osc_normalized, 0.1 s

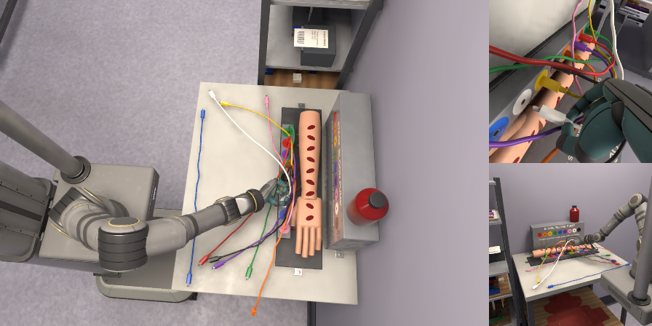R 590 121 910, 87 -15 -47, 18 98 0, 0, tips 13 31 90, 16 45 91, 6 38 53. Base. Camera 482 -152 1901, -3 35 -94, 100 7 -1

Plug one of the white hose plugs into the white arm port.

[0.000, 0.000, 0.000, 0.000, 0.000, 0.000, 1.00, -0.003, -0.006, 0.003, 0.000, 0.000, 0.000, 0.000, 0.000, 0.000, 0.000, 0.000, 0.000]
